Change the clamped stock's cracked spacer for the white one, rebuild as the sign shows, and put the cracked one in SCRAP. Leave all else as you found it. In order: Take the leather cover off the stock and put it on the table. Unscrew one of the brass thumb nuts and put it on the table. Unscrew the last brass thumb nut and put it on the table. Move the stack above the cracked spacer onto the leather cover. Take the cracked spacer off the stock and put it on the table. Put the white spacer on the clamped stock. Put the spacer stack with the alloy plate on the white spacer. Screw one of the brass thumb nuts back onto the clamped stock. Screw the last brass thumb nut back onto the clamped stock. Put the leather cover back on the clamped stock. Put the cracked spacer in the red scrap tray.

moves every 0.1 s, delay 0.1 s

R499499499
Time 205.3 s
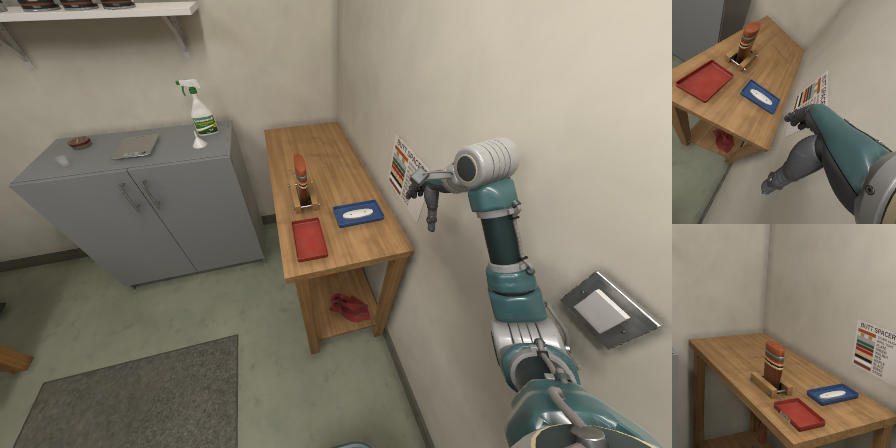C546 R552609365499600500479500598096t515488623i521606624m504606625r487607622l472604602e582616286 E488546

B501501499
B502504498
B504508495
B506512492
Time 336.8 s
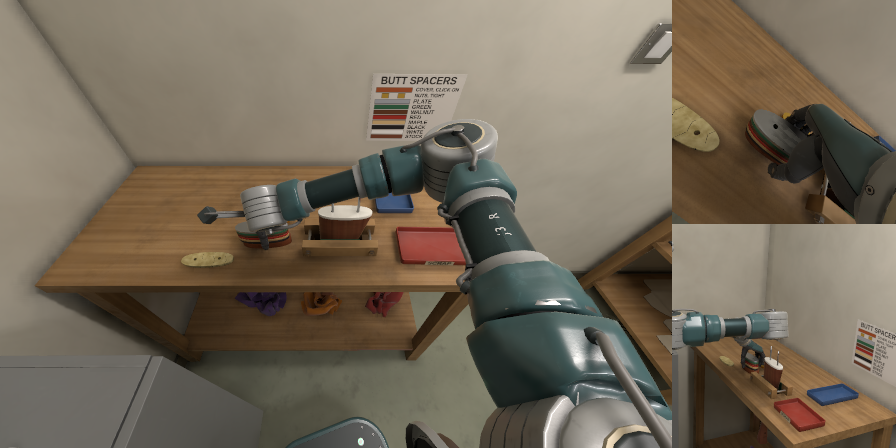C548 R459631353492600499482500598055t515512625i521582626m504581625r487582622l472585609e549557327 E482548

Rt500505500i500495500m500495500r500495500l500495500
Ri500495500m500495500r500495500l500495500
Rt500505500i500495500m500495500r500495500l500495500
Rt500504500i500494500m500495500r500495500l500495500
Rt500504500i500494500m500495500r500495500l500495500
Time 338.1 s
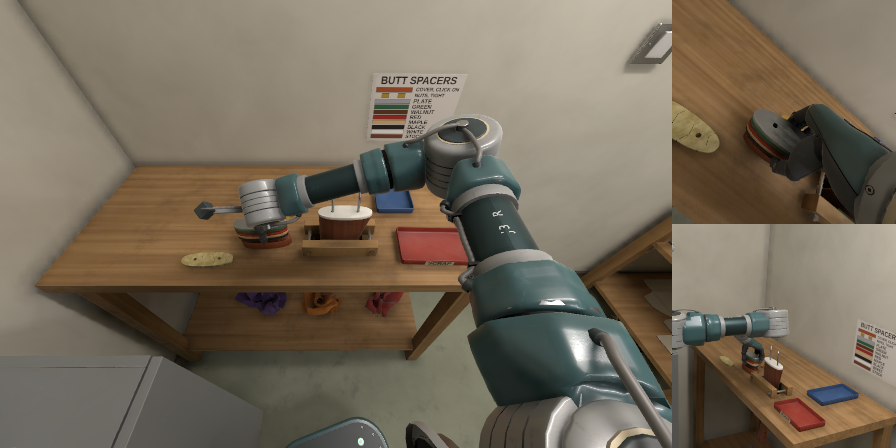C548 R459627353492600498482500598038t515520624i521574626m504572625r487569622l472569609e550555327 E482548

R502494499t501516497
hold
Rt501518496i500489498m500496499
R501497499
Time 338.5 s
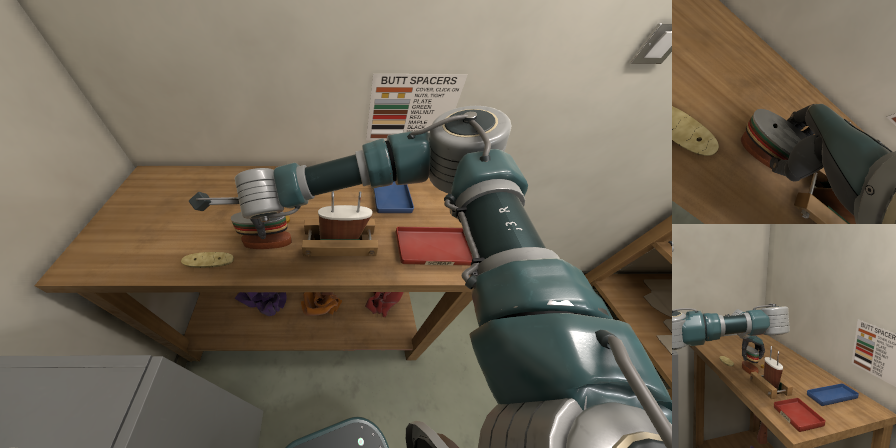C548 R459622353492600498482500598037t515520624i521573625m504572625r487568622l472569609e550552326 E482548

R502487499
R502474499501501500500
R504461499
R506453499501501501500
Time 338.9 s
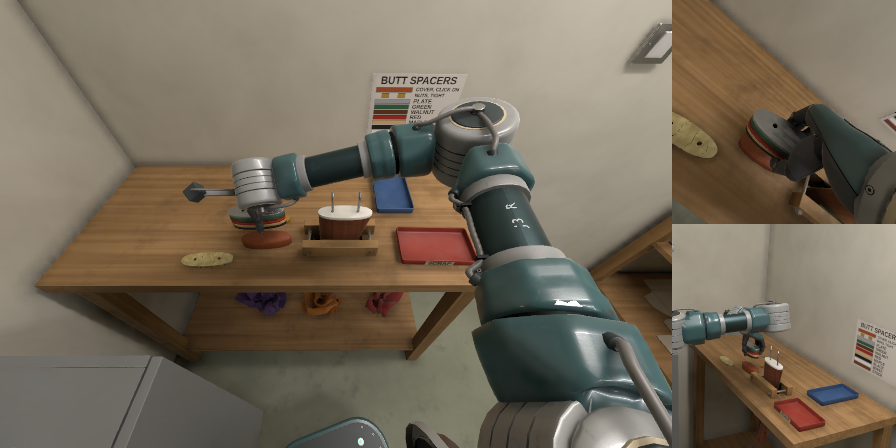C548 R459613353492600499483499599037t515520624i521573625m504572625r487568622l472569609e552547326 E482548

R512450499
R519452499500501500500
R529459499501502500500e520480492
R539468499t500519496e529485490
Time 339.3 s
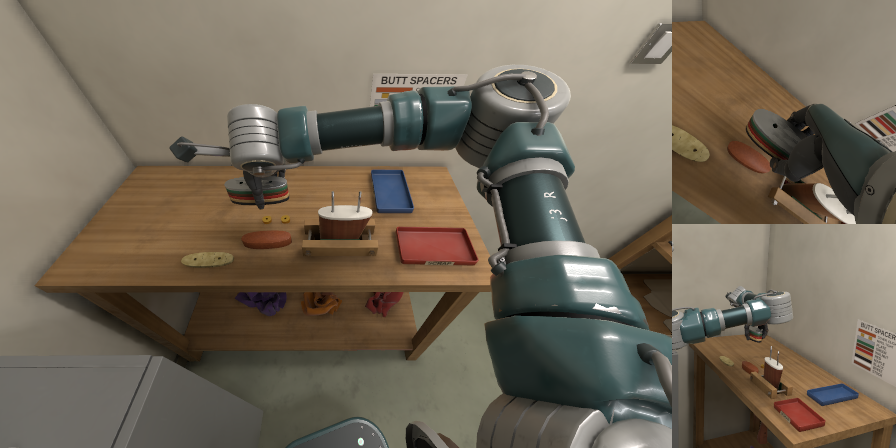C548 R466593353491600501485498599037t515520624i521573625m504572625r487568622l472569609e560537323 E482548

R547480499501502501500
R551489500
R553497500500501500500
R553499500500501500500
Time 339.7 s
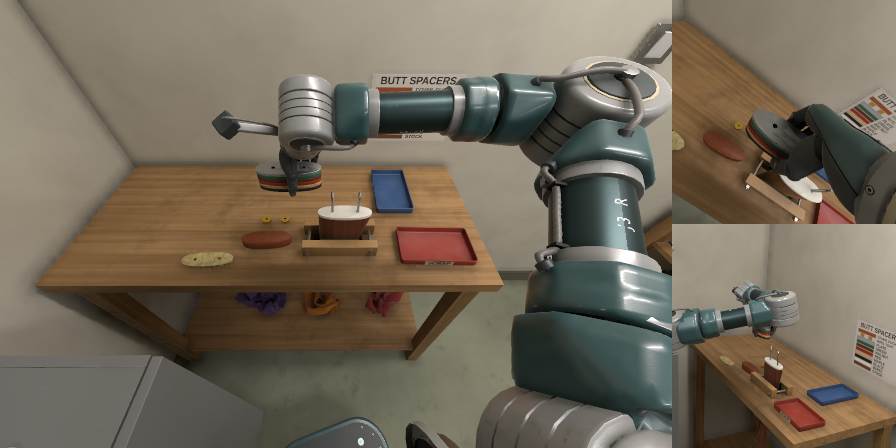C548 R484587353490599502487497599037t515521624i521573625m504572625r487569622l472569609e575536318 E482548

R553500500501502500500
R551501500
R541505499500501499500
R529509499
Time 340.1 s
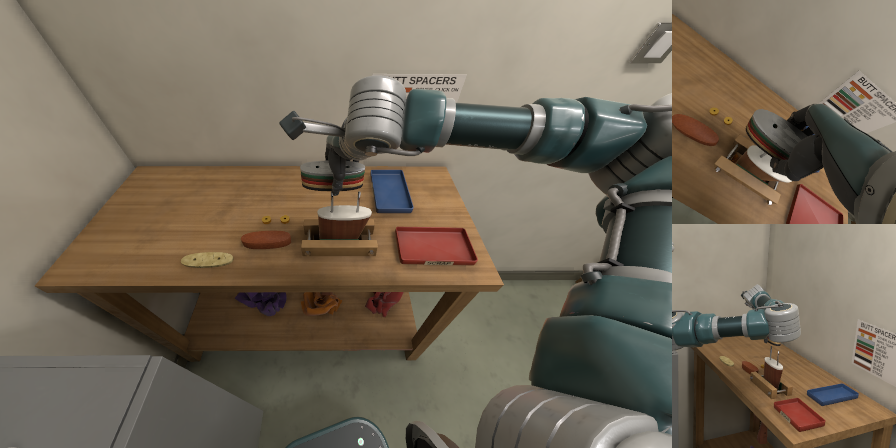C548 R506588353489599502489497599037t515521624i521573625m504572625r487569622l472569609e597542305 E482548

R514510500
R505509500
hold
hold
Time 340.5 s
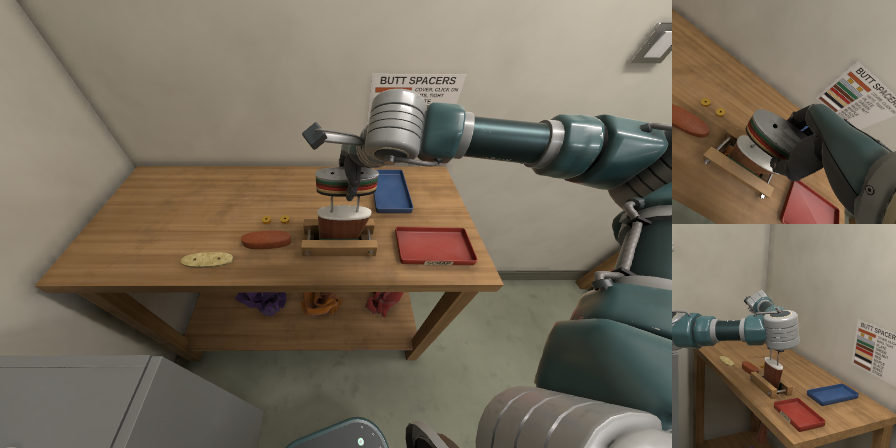C548 R510592353490599502489497599037t515521624i521573625m504572625r487569622l472569609e600544303 E482548

hold
R502502500499501501500e494498505
R501505501498502502500e492497506
R500506501
R501505500
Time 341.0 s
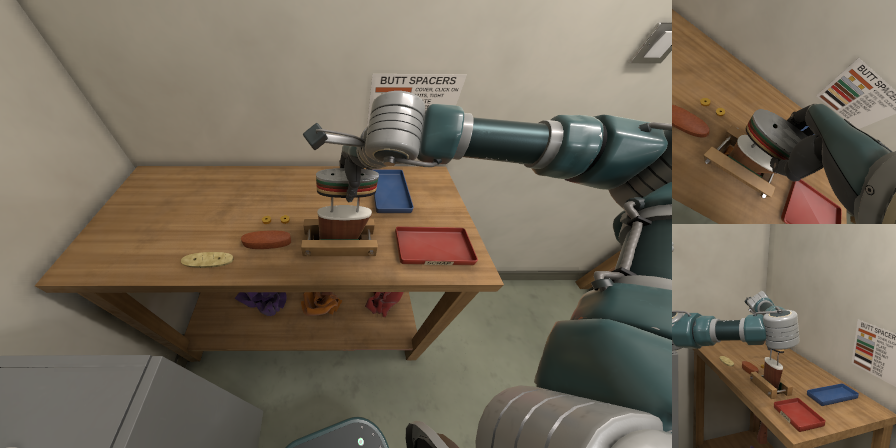C548 R510593353489599501490498600037t515521624i521573625m504572625r487569622l472569609e600544304 E482548

R502504500
R502502501
hold
hold
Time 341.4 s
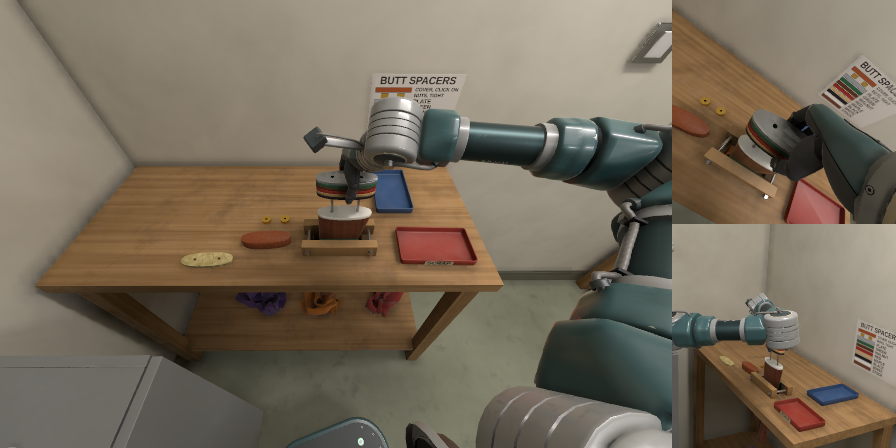C548 R510594354489599500491499600037t515521624i521573625m504572625r487569622l472569609e600545304 E482548

hold
R501500500
R501500501
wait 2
R502501499
R502502498
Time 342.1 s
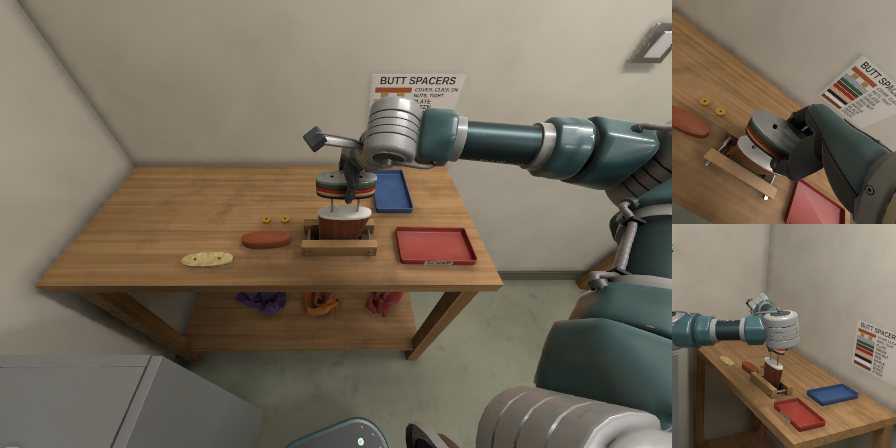C548 R509594355489599500491499600037t515520624i521573625m504572625r487569621l472569609e600545304 E482548

R502502498
hold
hold
R501501498
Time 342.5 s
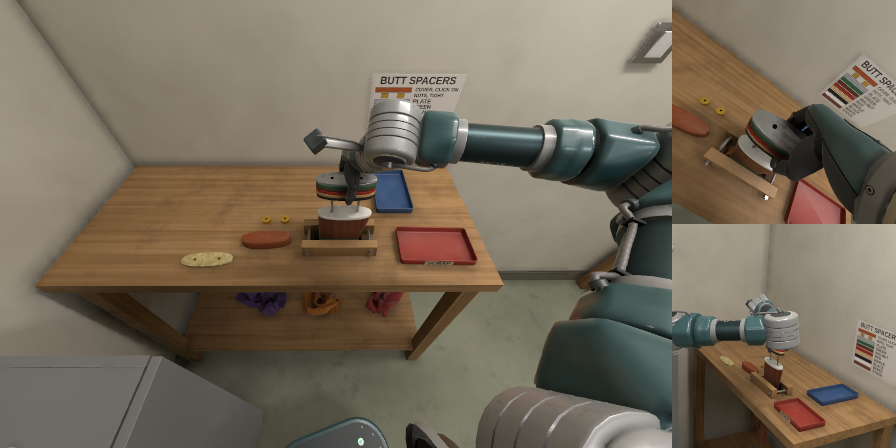C548 R510595354489599500491499600037t515520624i521573625m504572625r487569621l472569609e600545304 E482548

R501503499499500501500
R501506499
R502506499
hold
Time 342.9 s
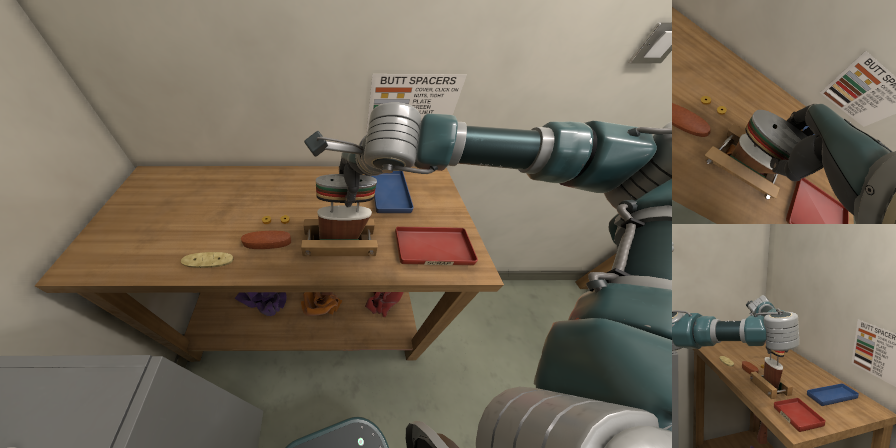C548 R510597354488599499491499600037t515520624i521573625m504572625r487569621l472569609e600546304 E482548

R501501499
R501500499
hold
R502500499
R502503499
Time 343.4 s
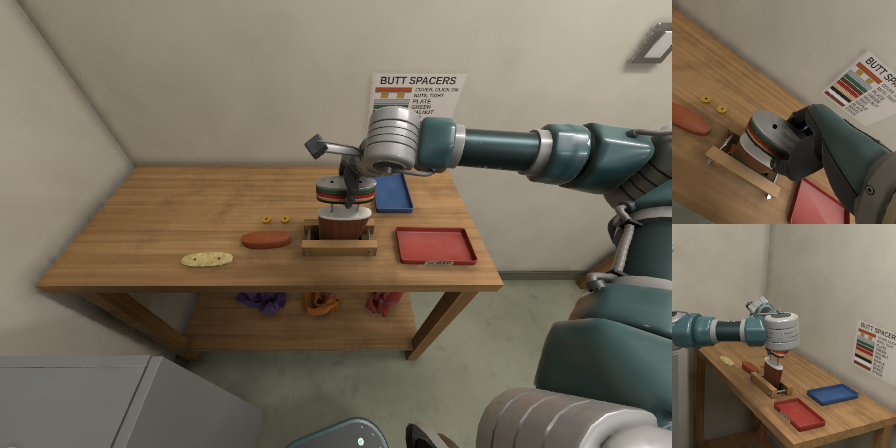C548 R509597354488599499491499600037t515520624i521573625m504572625r487569621l472569609e600546304 E482548

R502507499
hold
R501502499
hold
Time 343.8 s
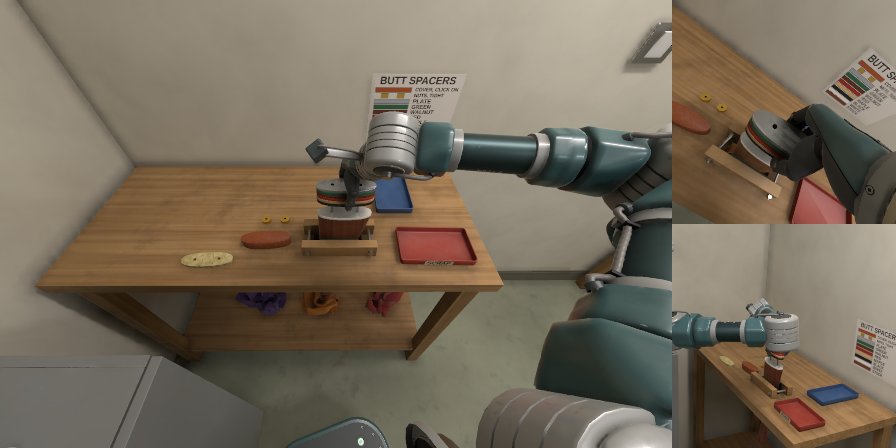C548 R510599354488599499491499600037t515520624i521573625m504572625r487569621l472569609e600547304 E482548

hold
R502503500
R502507500
hold
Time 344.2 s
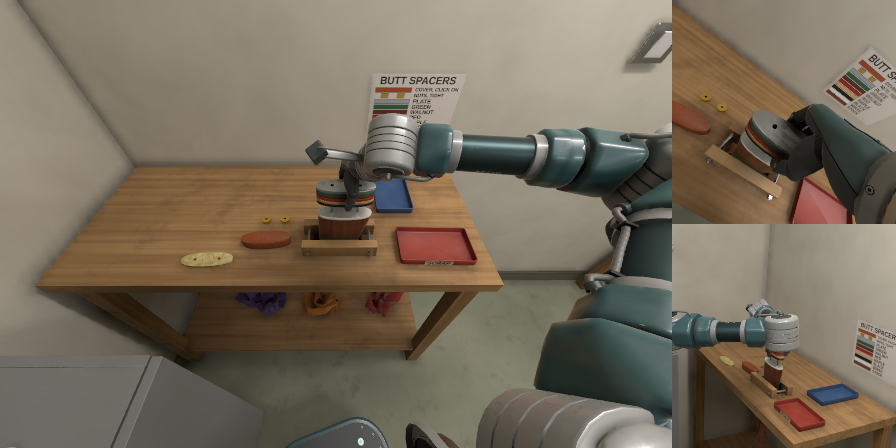C548 R510600354488599500491499600037t515520624i521573625m504572625r487569621l472569609e600547304 E482548

R501502499
hold
hold
R501503499500500499500t502519496i499489498m501495499r501497499
R501506499
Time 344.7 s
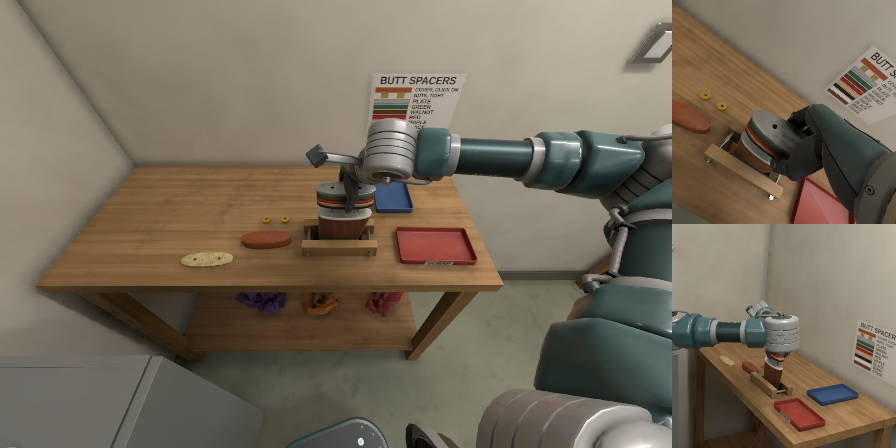C548 R509602354489599499491499600037t515520624i521573625m504572625r487569621l472569609e600547305 E482548

R501505499
R502502499
hold
hold
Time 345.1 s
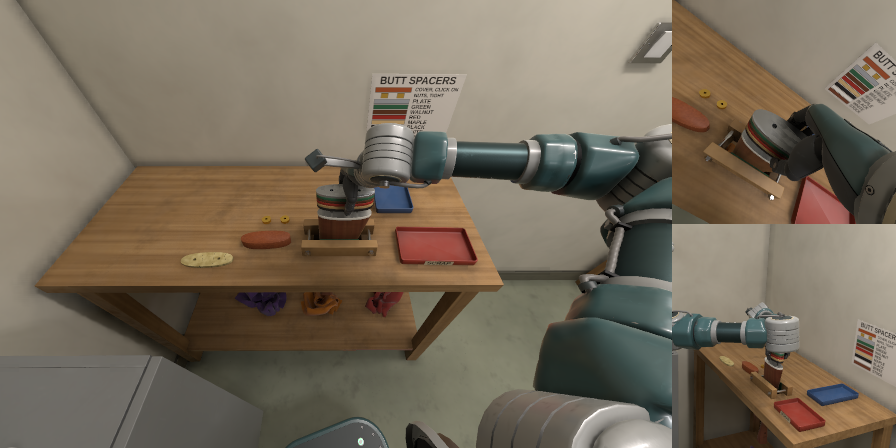C548 R510603354489599499491499600037t515520624i521573626m504571625r488568621l472569609e599548305 E482548

R502504499500500501500
R502508499
R502511499
R501511499
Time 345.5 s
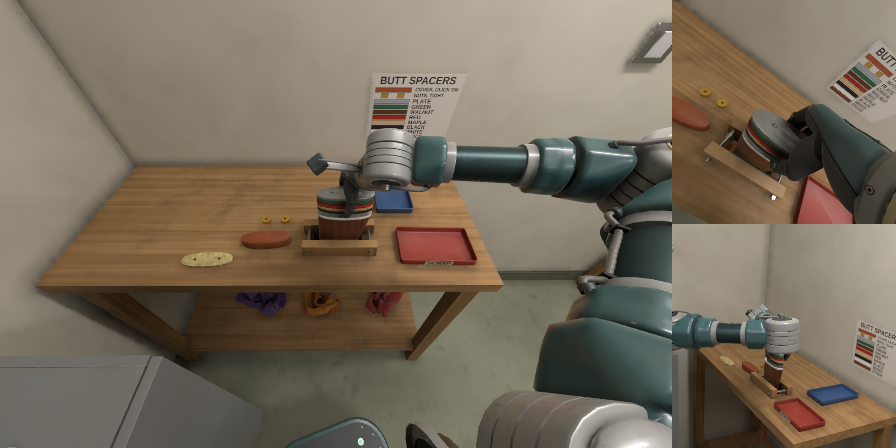C548 R510606354488599499491500600037t515520624i521573626m504571625r488568621l472569609e600549305 E482548

R501508499
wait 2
R502501499t500514497i500492498m500497499r500498500
Rt500505500i500497500m500499500r500499500
Rt500499500i500501500m500501500r500501500l500501500
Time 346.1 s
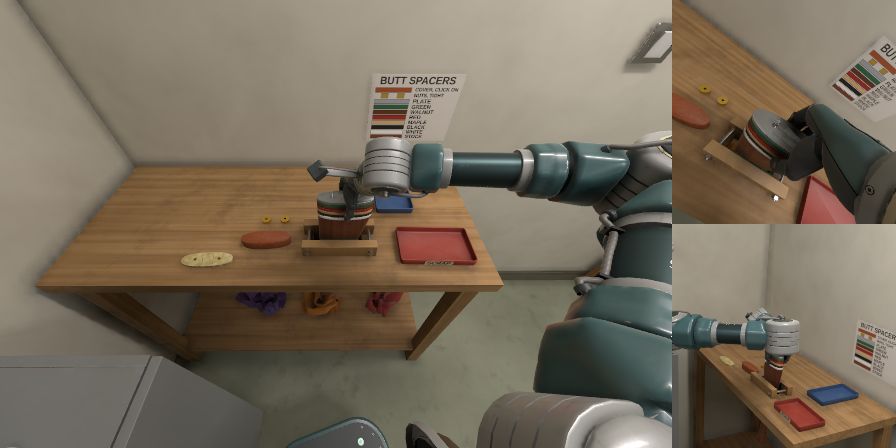C548 R510608354488599499491499600040t516519625i521574626m504572625r488569621l472569609e600550305 E482548

Rt500499500i500501500m500501500r500501500l500502500
Rt500498500i500502500m500502500r500502500l500503500
Rt500498500i500502500m500503500r500503500l500503500
Rt500495500i500505500m500506500r500508500l500507500
Rt500494500i500506500m500507500r500511500l501510500
hold
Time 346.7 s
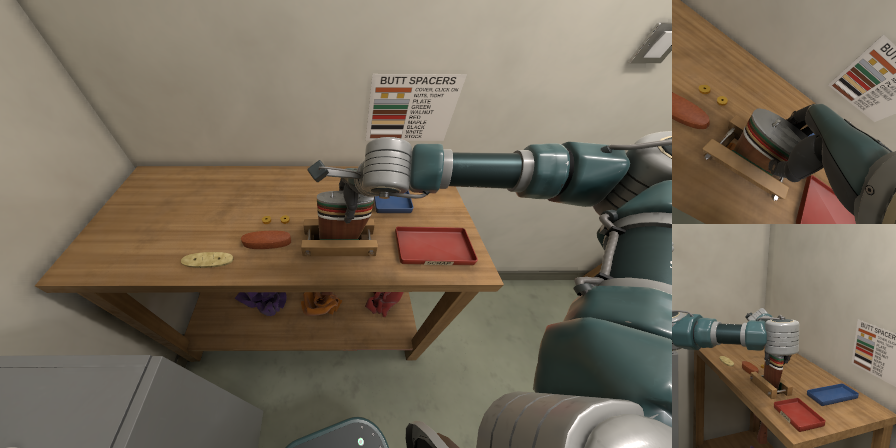C548 R510608354488599499491499600047t516515625i521578626m504577625r488575622l472575609e600550305 E482548

Rl500507500
hold
Rt499500500l500502500
R501497499
R501479499t500501500
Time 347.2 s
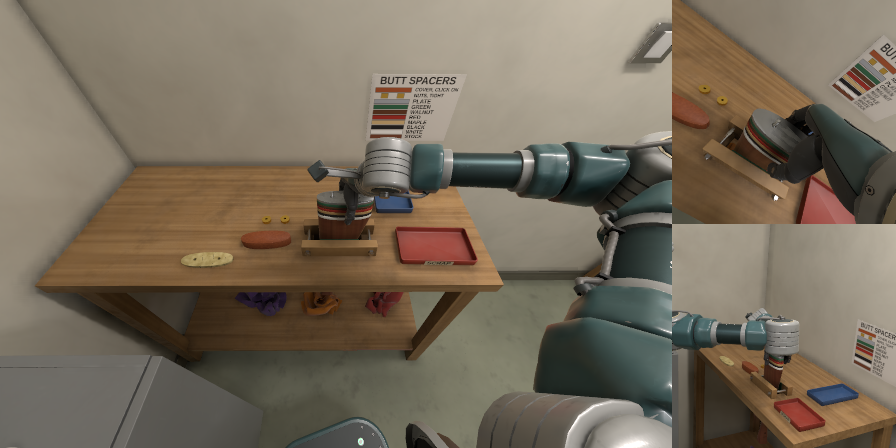C548 R510608354488599499491499600055t515512625i521581626m504581625r488581622l472584609e600550305 E482548

R502459499
R502449499e497479500
R502451499
R501469499
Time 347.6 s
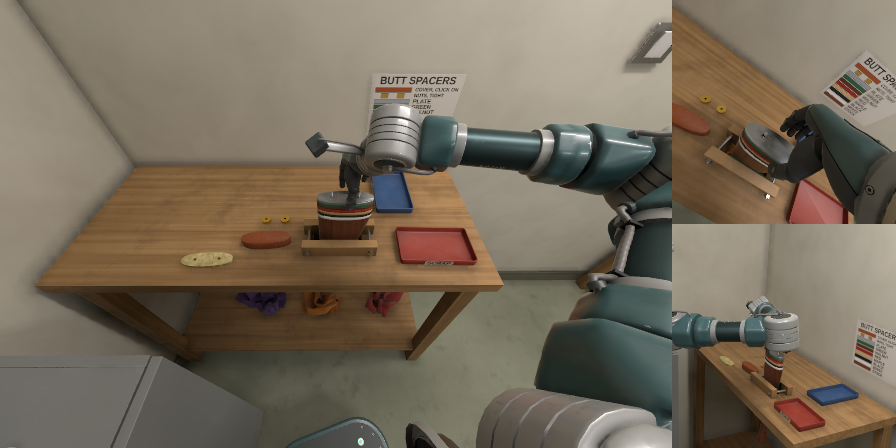C548 R510594354488599499491499600054t515512625i521581626m504581625r488582622l473584609e600545304 E482548

R501490499500499500500
hold
hold
hold
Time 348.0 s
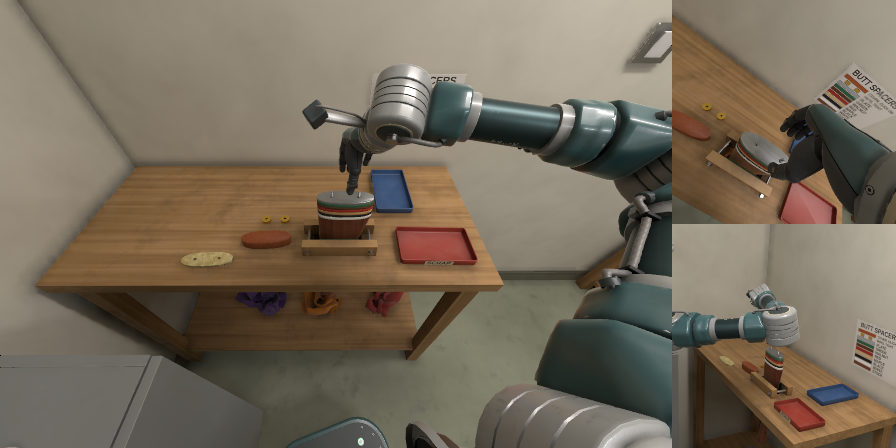C548 R510586354488599499490499599054t515512625i521581626m504581625r488582622l473584609e600542303 E482548

Rt500497500i500504500m500502500r500499500
Rt500490501i501512501m500508501r500485495l501493500
Rt500482500i502519500m501517501r501468480l504472493
Rt500479498i503518498m502521500r502461456l506457473
Ri502512497m502517499r502475453l505464456
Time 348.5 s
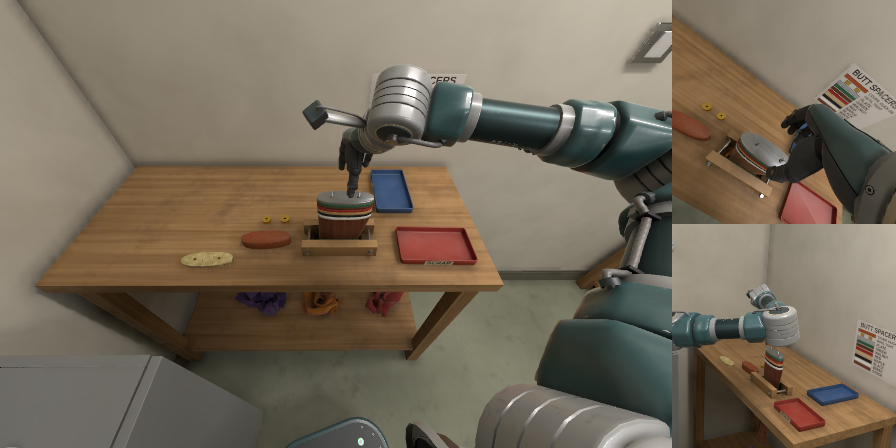C548 R510586354488599499490499599082t515499625i522598626m505593626r488557609l475565606e600542303 E482548

Rt500492498r501491467l502484461
Rl500499477
Rr500501496l500500494
R501500499t500506502i500501500m500498500l501500497
